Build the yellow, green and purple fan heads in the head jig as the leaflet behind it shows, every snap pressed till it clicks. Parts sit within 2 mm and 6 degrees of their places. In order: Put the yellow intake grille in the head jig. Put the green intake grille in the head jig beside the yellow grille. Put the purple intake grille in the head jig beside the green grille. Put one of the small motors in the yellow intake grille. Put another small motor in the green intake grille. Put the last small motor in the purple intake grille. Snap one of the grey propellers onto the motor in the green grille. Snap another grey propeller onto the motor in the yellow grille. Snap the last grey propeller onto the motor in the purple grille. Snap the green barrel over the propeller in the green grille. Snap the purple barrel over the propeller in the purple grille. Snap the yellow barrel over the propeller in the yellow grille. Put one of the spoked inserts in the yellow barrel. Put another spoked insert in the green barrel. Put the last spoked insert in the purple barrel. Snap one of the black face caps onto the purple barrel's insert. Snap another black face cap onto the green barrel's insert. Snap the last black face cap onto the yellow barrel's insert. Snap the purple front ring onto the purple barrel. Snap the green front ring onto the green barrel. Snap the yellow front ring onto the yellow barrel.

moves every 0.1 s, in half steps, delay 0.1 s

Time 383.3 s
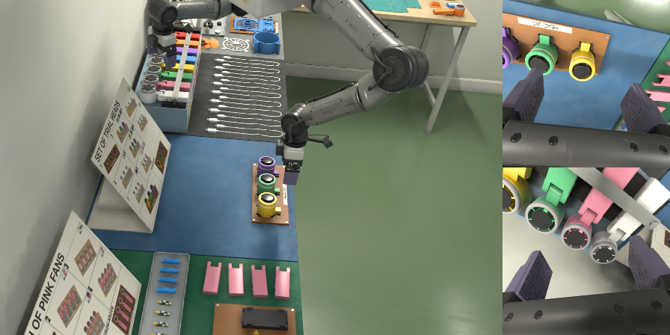C539 R441730674495600506568507427094e502691727 L549746553500600500500500400094e599640526

done
